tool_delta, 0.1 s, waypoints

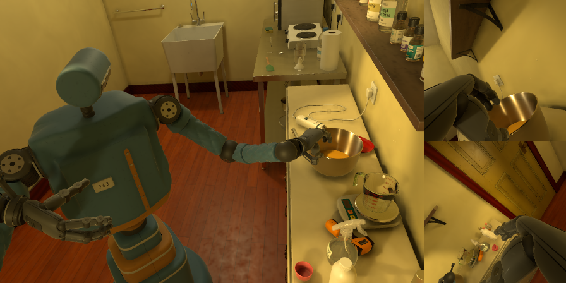R -323 459 471, 75 19 63, 54 35 -76, 96, tips 17 -13 122, 29 106 124, 6 107 125, -18 107 121. L 332 715 917, 53 79 32, -49 59 -64, 42, tips 16 -17 123, 26 -76 125, 6 -76 125, -13 -40 66. Camera 885, -7 57 82, 99 13 0

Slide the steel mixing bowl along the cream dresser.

R500499500500500500500 L502501500500500501501t500500500i500500500m500500500r500500500
